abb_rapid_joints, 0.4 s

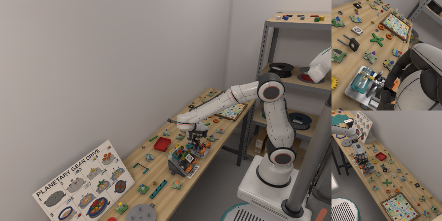R joints -24 11 114 -64 88 106, 523 44 125, 6 -4 -100, 1 -100 4, 1, tips 24 50 154, 26 81 156, 9 64 89, -14 60 80, -31 60 72. Torso joints 504. Base. Camera 3 916 1004, 54 -65 -54, -80 -60 -8
MoveAbsJ [-23.8,11.2,114.2,-64.5,87.9,106.2], vmax, fine, tool0;
g_MoveTo 0.6;
Set_thumb [24.5,50.5,154.5];
Set_index [26.2,80.9,156.3];
Set_middle [9.3,63.9,88.7];
Set_ring [-14.4,60.2,79.9];
Set_little [-31.4,59.8,72.5];
Set_torso [504.4];
Set_base [0.0,0.0,0.0];

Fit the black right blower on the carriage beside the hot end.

MoveAbsJ [-23.5,12.7,116.8,-63.5,86.2,110.9], vmax, fine, tool0;
g_MoveTo 0.0;
Set_thumb [25.2,55.7,151.8];
Set_index [27.0,75.8,153.9];
Set_middle [9.3,63.9,88.6];
Set_ring [-14.7,60.6,79.8];
Set_little [-30.8,59.8,72.4];
